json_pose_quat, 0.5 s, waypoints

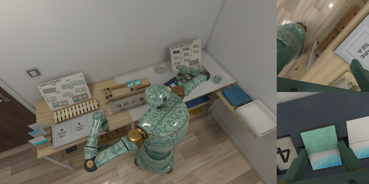R 235 -634 29, 0 1 -100, 17 98 1, 57. L 347 324 215, 1 1 -100, 100 2 1, 110. Base. Camera -178 471 1382, 40 -42 -82, -74 -68 -1
{"right": {"position": [0.235, -0.634, 0.029], "rotation": [0.000, 0.087, 0.996, 0.006], "gripper": 0.057}, "left": {"position": [0.347, 0.324, 0.215], "rotation": [0.001, 0.701, 0.713, 0.005], "gripper": 0.110}, "base": [0.000, 0.000, 0.000]}

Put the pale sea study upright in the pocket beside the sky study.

{"right": {"position": [0.235, -0.634, 0.022], "rotation": [-0.001, 0.086, 0.996, 0.004], "gripper": 0.067}, "left": {"position": [0.347, 0.325, 0.215]}}
